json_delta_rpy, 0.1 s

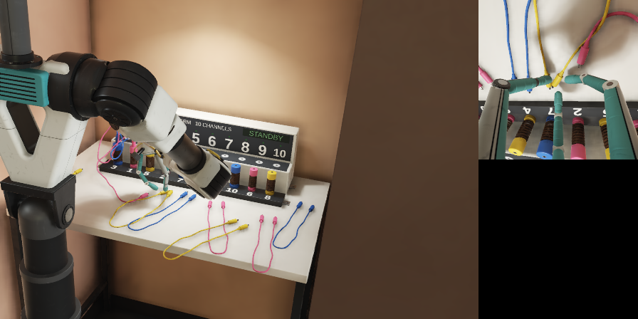R 535 -83 32, 18 -19 -97, 63 78 -4, 26, tips 0 -20 199, 17 10 199, -17 10 200. Base. Camera -886 -646 864, 88 19 -43, 25 -97 8

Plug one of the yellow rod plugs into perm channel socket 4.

{"arm": {"position": {"x": -2.7, "y": 3.4, "z": 0.3}, "rotation": {"roll": 2.5, "pitch": 2.1, "yaw": -2.9}}}
